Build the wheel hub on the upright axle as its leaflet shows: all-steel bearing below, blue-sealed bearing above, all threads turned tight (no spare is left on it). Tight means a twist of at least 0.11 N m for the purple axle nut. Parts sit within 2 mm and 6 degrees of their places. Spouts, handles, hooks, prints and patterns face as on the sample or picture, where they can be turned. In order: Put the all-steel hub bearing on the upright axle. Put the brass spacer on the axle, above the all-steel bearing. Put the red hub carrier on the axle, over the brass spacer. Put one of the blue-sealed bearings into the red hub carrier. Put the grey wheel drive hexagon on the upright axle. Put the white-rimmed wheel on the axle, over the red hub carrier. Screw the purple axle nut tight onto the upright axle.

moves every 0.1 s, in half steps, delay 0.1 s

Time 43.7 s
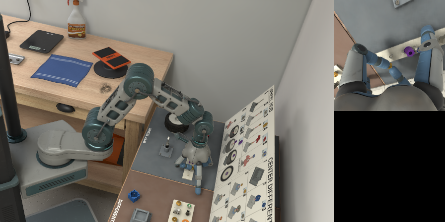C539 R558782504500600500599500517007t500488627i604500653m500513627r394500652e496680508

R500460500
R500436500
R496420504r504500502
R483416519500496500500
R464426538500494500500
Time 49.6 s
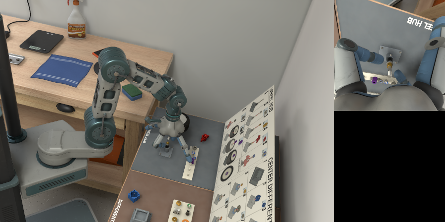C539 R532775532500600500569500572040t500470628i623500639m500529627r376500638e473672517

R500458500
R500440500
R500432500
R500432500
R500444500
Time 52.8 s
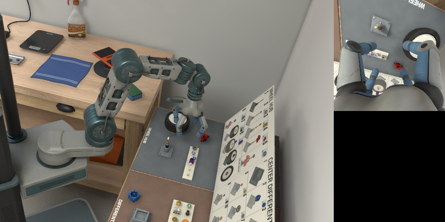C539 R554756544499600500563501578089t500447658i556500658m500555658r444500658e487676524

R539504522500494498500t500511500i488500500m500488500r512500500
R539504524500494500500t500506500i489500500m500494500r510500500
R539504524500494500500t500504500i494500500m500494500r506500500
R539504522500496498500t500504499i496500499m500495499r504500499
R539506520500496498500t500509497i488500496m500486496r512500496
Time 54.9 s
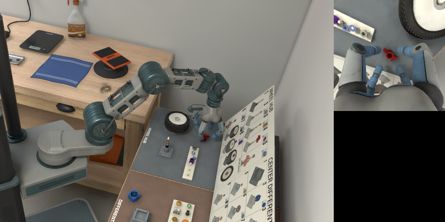C539 R576773556500600500556500583065t500458657i542500658m500541658r458500658e509692534

R502522496502518500500
R500528498500512500500
R500530500
R500526500
R500518500
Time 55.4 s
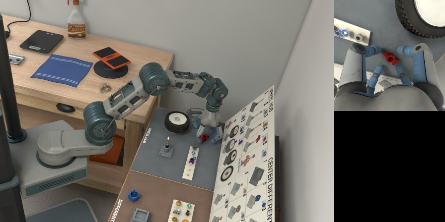C539 R576780556500600500563500578065t500458657i542500658m500541658r458500658e510694534

hold
hold
hold
Rt500505500i495500500m500495500r506500500
hold
Rt500505500i495500500m500495500
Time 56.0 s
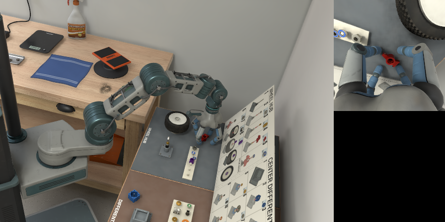C539 R576781556500600500562500578058t500462657i539500658m500538658r462500658e510694534

Rt500505500i495500500m500495500r506500500
Rt500505500i495500500m500495500r505500500
Rt500505500i495500500m500495500r505500500
Rt500501500i495500500m500498500r506500500
Ri495500500m500500499r505500500
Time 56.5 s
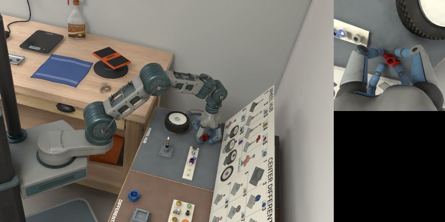C539 R576781556500600500562500578049t500467658i532500657m500534658r469500658e510694534

Rt500499500i495500500r505500500
Ri495500500r506500500
Ri495500500r505500500
Ri495500500r505500500
Ri495500500m500501501r506500500
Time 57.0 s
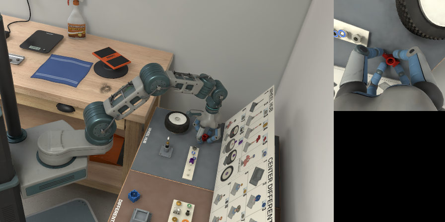C539 R576781556500600500562500578050t500466658i525500657m500535657r477500658e510694534

Ri495500500
Ri499500500r506500500
Ri501500500r506500500
Rt500506498i492500496m500492497r507500496
Rt500514495i479500490m500479492r518500489
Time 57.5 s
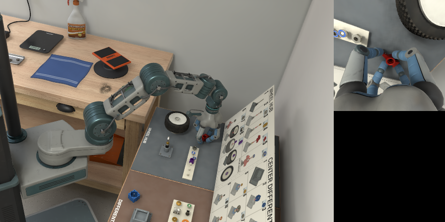C539 R576781556500600500562500578050t500466658i523500658m500535658r483500658e510694534

Rt500521491i468500482m500468485r528500481
Ri470500483m500471487r527500483
Rt500514494i477500487m500477490r520500488
Rt500513495
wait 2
R500486500
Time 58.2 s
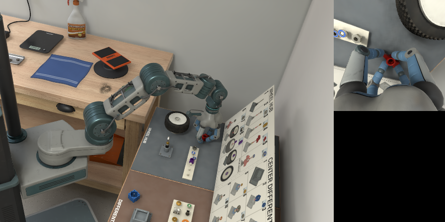C539 R576781556500600500562500578045t500469656i521500657m500533657r484500656e510694534

R500472500
R500452500
R498434498
R490414494
R477406485
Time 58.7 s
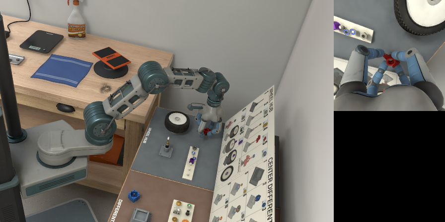C539 R575767555500600500562500578045t500469656i521500657m500533657r484500656e507690533

R449422472t500514494i475500486m499475489r521500487
R424446456t500517493i472500484m499472487r524500485
R408472448t500519492i469500481m499469485r527500483
R402490445i468501480m499467484r528501482
R400502445m499467484
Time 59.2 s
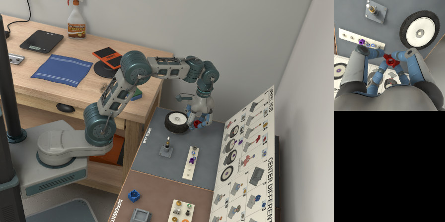C539 R556754545501600500562499578045t500469656i521500657m500533657r484500656e487676524

R400504445m499467484
R410504450
R424502458
R443502469
R463502478
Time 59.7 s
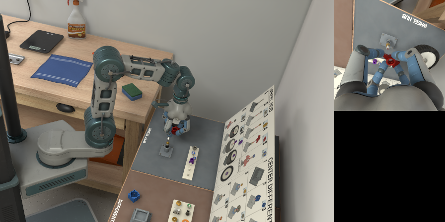C539 R535755533501600500563499578045t500469656i521500657m500533657r484500656e467671516

R482502489t500517493i471501483m499471486r525501485
Rt500515494i474501485m499474488r522501487
R498500500t500513495i476501487m499477490r519501489
Ri476501487m499476490r519501489
R500500500i476501487m499476490r519501489
R500508500i476501487m499476490r519501489
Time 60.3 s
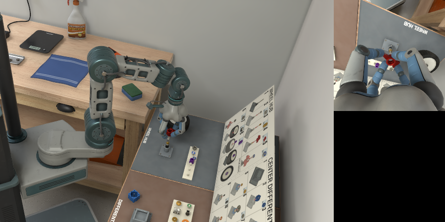C539 R532755531500600500562500578045t500469656i521500657m500533657r484500656e465671515

R500520502i476501487m499476490r519501489
R500532500i476501486m499476489r519501489
R500542500i476501486m499476489r519501489
R500542500i476501486m499476489r519501489
R498534500t500514495i474501486m498475489r520501489
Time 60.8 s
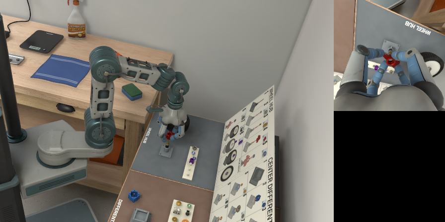C539 R532762531500600500562500578045t500469656i521500657m500533657r484500656e468671516

R498524500500496500500t500516493i471501483m498472486r523501486
R500516500500488500500t500513495i476501487m498476490r519501490
R502512500500484500500i476501487m498476490r519501490
R502508500500480500500i476501487m498476490r519501490
R500508500500478500500i476501486m498476489r519501489
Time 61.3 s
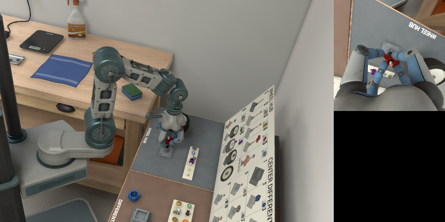C539 R533768532500600500555500583045t500469656i521500657m500533657r484500657e470671515

R500506500500478500500i476501486m498476489r519501489
R500506500500478500500i476501486m498476489r519501489
R500508500500478500500t500515494i473501484m498473487r522501487
R500510500500478500500t500518493i470501482m498470486r525501485
R500514500500478500500t500520491i468501479m498467483r528501482
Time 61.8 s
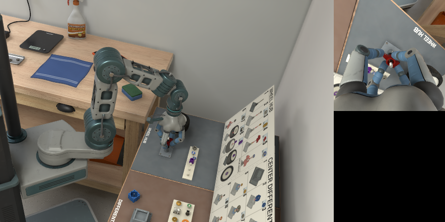C539 R533769532500600500538500593045t500469656i521500657m500533657r484500657e470671515

R500516500500482500500i468501479m498467483r528501482
R500514500500488500500i468501479m498467483r527501482
R500512500500492502500t500519492i468501480m498467484r527501483
Ri468501480m498467484r527502483
Ri468501480m498467484r527502483
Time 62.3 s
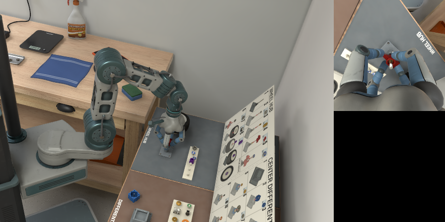C539 R533770532500600501526499597044t500469656i521500657m500533657r484500656e471671514

Ri468502480m498467484r527502483
Ri468502480m497467484r527502483
Rt500522490i463502475m498462479r532502478
R500508500t500527486i458501468m498457473r537501472
R500506500t500521491i466501478m498465482r530501480
R500504500t500507497i488500494m499487495r511500494
R500502500t500499500i501500500m500501500r499500500
Rt500497500i503500500m500503500r497500500
R498498500t500499500i501500500m500501500r499500500
R498484500t500498500i502500500m500502500r498500500
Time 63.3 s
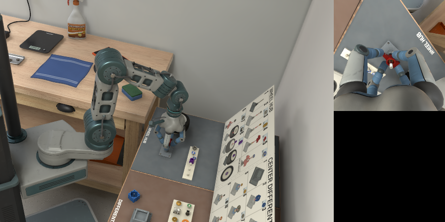C539 R533769532500600500526500597050t500467656i524500657m500536657r481500657e471671514

R500466500t500490501i515500500m500509500r484500500
R500446500t500478501i528500500m500524500r462500499
R500436500t500474501i533500500m500526500r461500500
R500444500t500484500m500516500r472500500
R500462500t500493500r488500500
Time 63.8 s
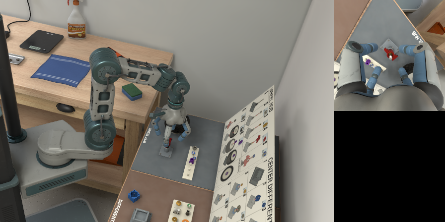C539 R533757532500600500526500597098t500442657i554500658m500559657r445500657e466671513

R500482500
hold
Rr499500500
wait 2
Rt500498501i504500501m500502501r496500501
Rt500490502i517500501m500510502r483500501
Rt500481502i539500497m500522502r462500496
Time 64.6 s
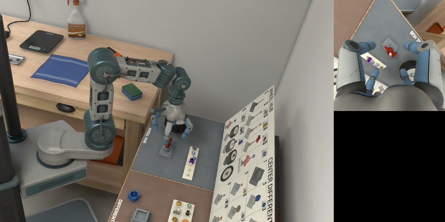C539 R533754532500600500526500597102t500440658i561500658m500561658r439500658e466671513

Rt500475500i547500490m500527500r450500488
Rt500477498i542500486m500525498r456500484
Rt500484498i527500487r471500486
Ri516500490r486500491
Ri511500491r492500494
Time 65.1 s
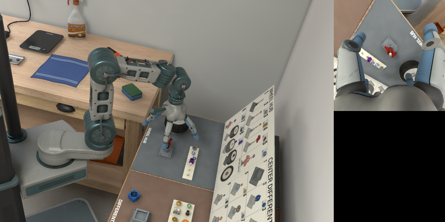C539 R533754532500600500526500597161t500408658i615500646m500592658r383500644e466671513

Rr495500495
R502500500500502500500t500512500m500488500
R506500500500506500500i502500498
R510502500500512500500t500511500m500488500
R512502499500516500500t500510499m500489499
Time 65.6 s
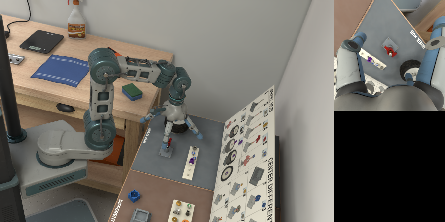C539 R533754532500600500528500596147t500418658i623500638m500583658r376500639e467671513

R516502499500520500500t500511500m500489500
R518502499500526500500t500511500m500489500
R522504499500530500500t500511500m500488500
R524504499500532498500t500511500m500488500
R526506499498536498500t500511500m500488500
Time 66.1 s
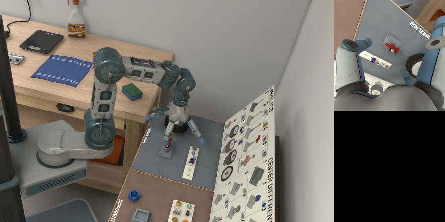C539 R538755531499600500549500587115t500433658i624500638m500567658r376500638e471671515

R528506497498540500500t500511500m500488500
R532506498500540500500t500511500m500488500
R532504498500540500500t500512500m500488500
R530504497500542498500t500512492m500488494
R530506497500542498500t500513482m500488485
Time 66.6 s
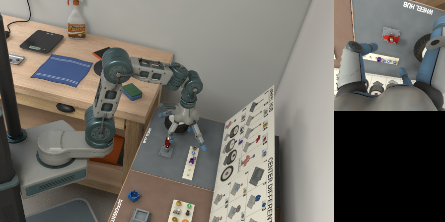C539 R546757531499600500577501564080t500451658i624500638m500550658r376500638e478673518

R530506497500542500500t500512474m500489480
R532506500500542500500t500511478m500488475
R532506498500542500500t500511486m500489482
R530508497500540498500t500510495m500489489
R530512497500540498500t500510498m500491495
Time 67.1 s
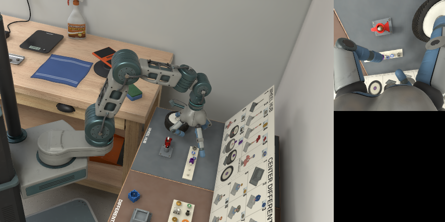C539 R554758530499600500595501530042t500471628i624500638m500532630r376500638e486675520

R530520499500540498500t500506499m500493498
R526530497500536500500t500505499m500494499
R520540497500526500500t500503500m500495500
R512544499500516500500t500501499m500498499
R504542500t500505496i496500503m500493494r502500502
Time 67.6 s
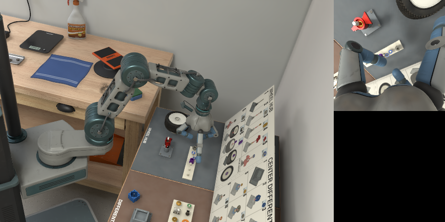C539 R561766530499600500600501500023t500480627i624500638m500522627r376500638e493679522

R500538502t500502499i500500501m500497498r500500499
R500534502t500504497i496500503m500493495r503500502
R500528500t500498502i502500498m500502503r499500499
R498524500t500498502m500502503
R500518500m500503504
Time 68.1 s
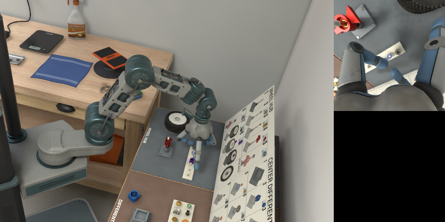C539 R561775530499600500600501498016t500482625i622500640m500517624r378500640e496680522

R500512500
R500508500
hold
hold
hold
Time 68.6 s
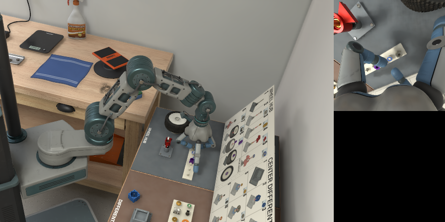C539 R561777530500600500600500498020t500481627i624500638m500519627r376500638e497681522

R500512500
R500524498
R500528498
R502524500
R502520500
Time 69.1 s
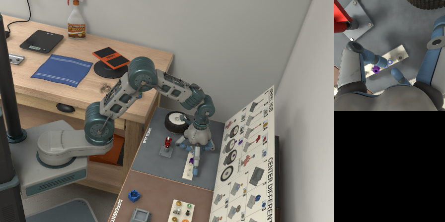C539 R561782530499600500600501498020t500481627i624500638m500519627r376500638e499682523

R500518500
R500510500
R500504500
hold
Rt500504500m500495500
hold
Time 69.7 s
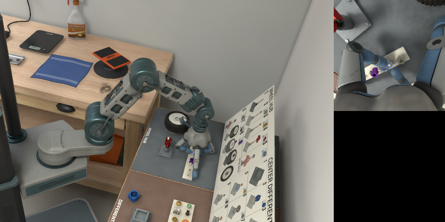C539 R561785530500600500600500498020t500481627i624500638m500519627r376500638e500683523

Rt500505500m500495500
Rt500505500m500495500
Rt500505500m500495500
Rt500499500m500500499
Rt500500499i499500501m500498498r502500502
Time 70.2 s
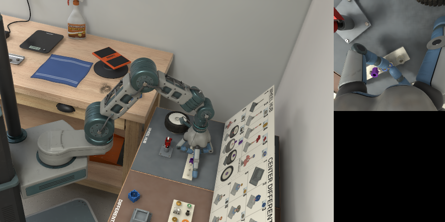C539 R561785530500600500600500498007t500487628i624500638m500513628r376500638e500683523

Rt500501497i496500503m500497496r507500506
Rt500501499i495500505m500498498
Rt500502499i494500505m500497498r507500506
Ri493500505r507500505
Ri493500505r507500505
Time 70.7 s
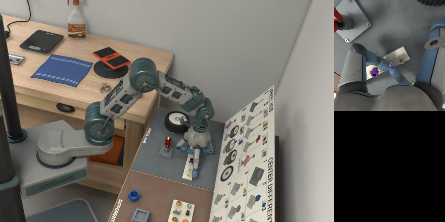C539 R561785530500600500600500498008t500487627i619500643m500513627r380500642e500683523

Ri493500505r507500505
Ri493500505r507500505
R500498500
R500492500
R500484500i493500505r507500505
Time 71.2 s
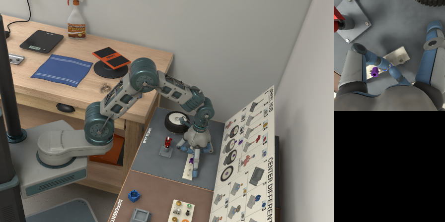C539 R561784530500600500600500499008t500487627i613500646m500513627r382500643e500682523

R500478500i493500505r507500505
R500468500i493500504r507500505
R500454500t500502498i493500504r507500505
R500434500i492500504r507500504
R498418500i493500504r507500504
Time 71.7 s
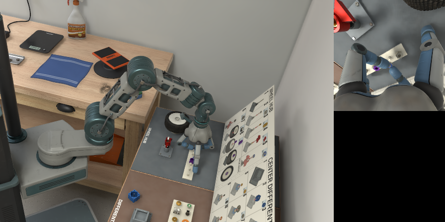C539 R561776530500600500600500498008t500487627i603500653m500513627r393500651e495680522

R482418501500496500500r506500503
R454434504500488500500r506500503
R426460508500482500500
R407490510500480500500
R410510508500480502500e424480488
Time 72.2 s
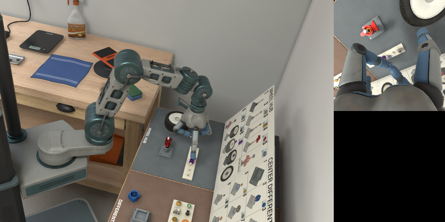C539 R550760531501600500600499508008t500487627i597500656m500513627r401500655e479673521

R420514506500482502500
R438510505500486502500
R456506506500490502500
R476504503500494502500
R490504500
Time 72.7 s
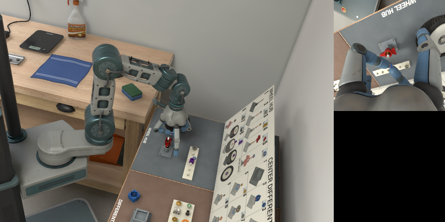C539 R533762532501600500598499521008t500487627i597500656m500513627r401500655e466671519

hold
hold
hold
R500508500
R500516500
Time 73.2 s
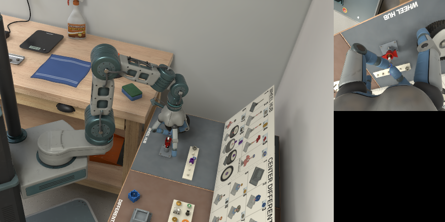C539 R532763532500600500598500521008t500487627i597500656m500513627r401500655e467671519

R500518500
R502514500500498500500
R500510500500490500500
R500506500500480500500
R500504500500474500500
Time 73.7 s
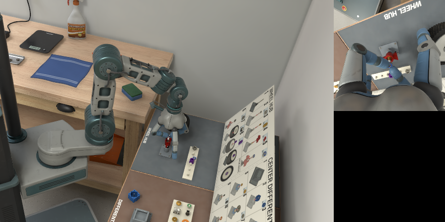C539 R532766532500600500596500528008t500487627i597500656m500513627r401500655e468671519

R500504500500474500500
R500504500500474500500
R500504500500474500500
R500504500500474500500
R500504500500476500500
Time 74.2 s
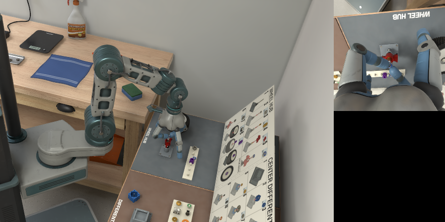C539 R532767532500600500586500550008t500487627i597500656m500513627r401500655e469671518

R500502500500484500500
hold
hold
R500510500
R500518500
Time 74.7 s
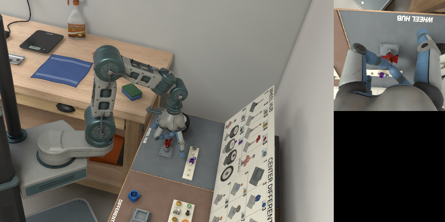C539 R532768532500600500583500556008t500487627i597500656m500513627r401500655e469671518

R500520500
R500518500
R500514500
R500510500
R500506500
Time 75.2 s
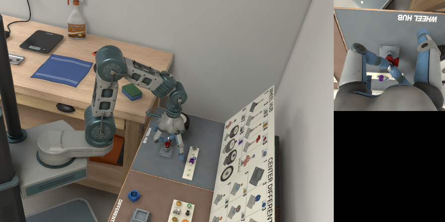C539 R532772532500600500583500556008t500487627i597500656m500513627r401500655e471671518

hold
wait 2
R500502500t500505496i505500497m500492493r497500498
R500504500i504500498
Rt500502499i501500500m500497498r499500500
R500500500t500499500i497500502m500501500r502500501
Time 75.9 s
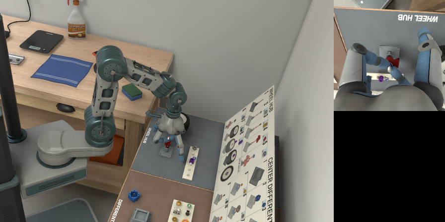C539 R532772532500600500583500556007t500487627i601500654m500513627r399500654e472671518

R500498500t500496500m500504500
R500494500t500494500m500506500
R500484500t500485500i512500493m500516500r488500494
R500472500t500487501i514500492r482500489
R500458500i520500486m500510500r483500489
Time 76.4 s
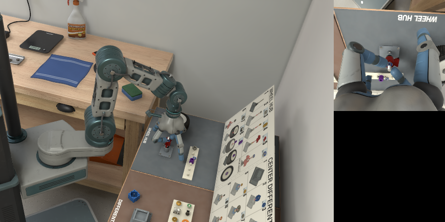C539 R532770532500600500583500556027t500476627i603500654m500523627r396500653e470671518

R500446498i516500488r489500492
R500442500r490500492
R500448500i507500494
R500460500i504500496r495500495
R500472500r497500497
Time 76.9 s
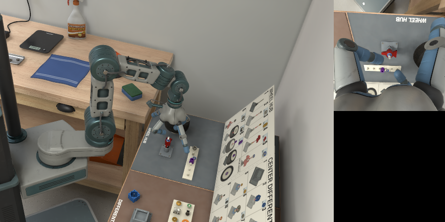C539 R532757532500600500583500556040t500471628i622500640m500529627r378500640e465671517

Ri502500499
R500496500
hold
hold
hold
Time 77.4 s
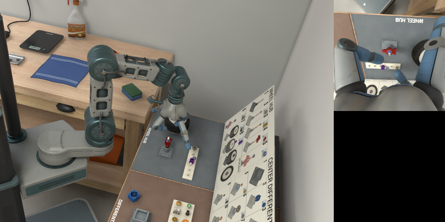C539 R532754532500600500583500556040t500470628i624500638m500529627r376500638e464671517

Rt500498504i498500501m500502504r501500501
Rt500486518i492500507m500515519r508500507
Rt500467528i481500513m500539530r519500514
Rt500448525i474500516m500553526r526500517
Rt500451512i476500513m500546514r524500513
Ri485500508r515500508
